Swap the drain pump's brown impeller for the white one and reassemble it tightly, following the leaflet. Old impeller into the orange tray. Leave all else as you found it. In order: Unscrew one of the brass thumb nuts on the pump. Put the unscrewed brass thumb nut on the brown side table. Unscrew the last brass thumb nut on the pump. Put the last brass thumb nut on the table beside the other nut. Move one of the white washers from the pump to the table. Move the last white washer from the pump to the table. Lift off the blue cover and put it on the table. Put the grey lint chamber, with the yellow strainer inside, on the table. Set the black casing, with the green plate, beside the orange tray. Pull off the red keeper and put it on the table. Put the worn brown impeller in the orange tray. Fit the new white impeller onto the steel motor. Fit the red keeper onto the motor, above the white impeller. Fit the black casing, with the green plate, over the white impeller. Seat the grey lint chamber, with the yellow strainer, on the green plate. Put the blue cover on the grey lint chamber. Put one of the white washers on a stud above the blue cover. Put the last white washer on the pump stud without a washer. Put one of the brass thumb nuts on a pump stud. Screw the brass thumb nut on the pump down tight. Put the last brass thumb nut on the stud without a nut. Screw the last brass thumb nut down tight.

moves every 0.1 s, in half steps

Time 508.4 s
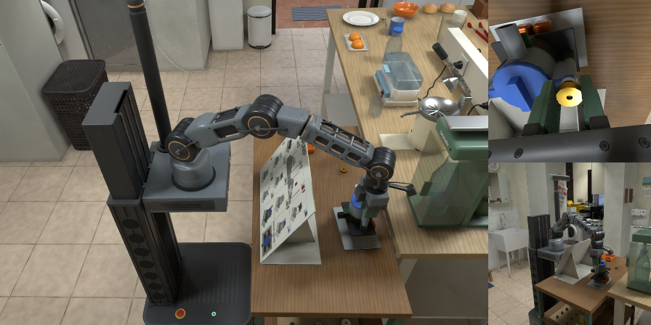C544 R583734437500600500495500400026e507663467

R500500500501624498500
R500500500503622499500
R500500500503622499500
R500500500501622498500
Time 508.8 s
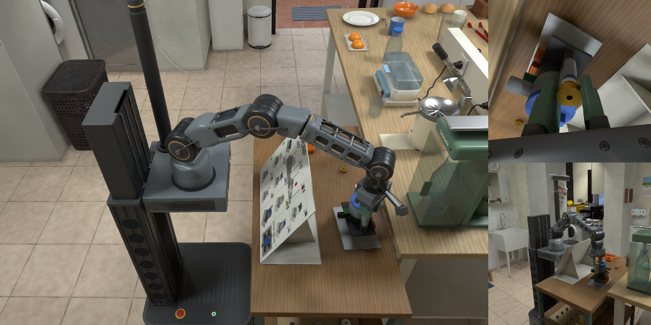C544 R583734437500600500419500442026e507663467

R500500500501622498500
R500500500501622498500
R500500500501624498500
R500500500501622498500
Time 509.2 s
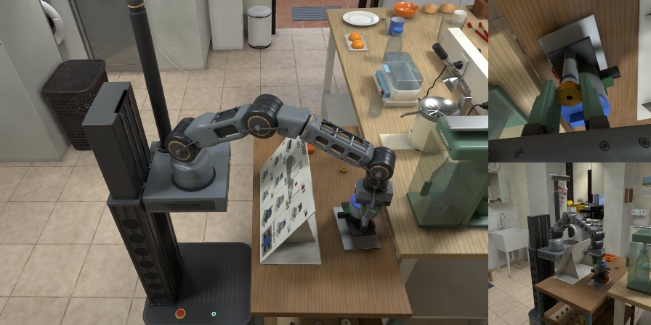C544 R583734437500600500404500527026e507663467

R500500500501622498500
R500500500500622500500
R500500500502622501500
R500500500503614499510
